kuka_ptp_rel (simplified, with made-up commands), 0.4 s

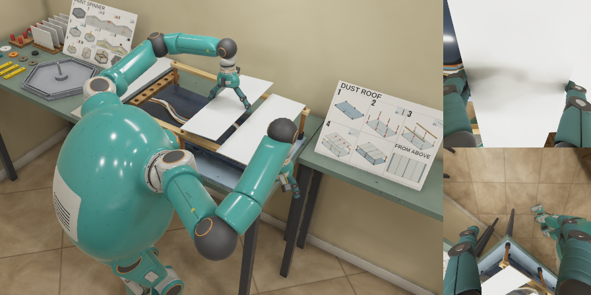R joints 108 134 -66 127 -57 107 45, 216 -442 1135, 0 0 -100, -93 37 0, 126, tips 0 -75 146, 12 74 147, -12 74 147. L joints 105 47 -63 94 -81 96 2, 478 52 1059, 3 -9 -100, 33 -94 9, 126, tips 0 84 139, 12 -82 141, -12 -82 141. Torso joints 459. Base. Camera -407 -956 2000, 49 58 -65, 78 -62 3

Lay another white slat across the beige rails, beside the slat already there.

L: PTP_REL {A1 -1.48, A2 -0.08, A3 -1.03, A4 1.08, A5 -1.53, A6 -1.06, A7 0.28}
L: GRIP(125.6)
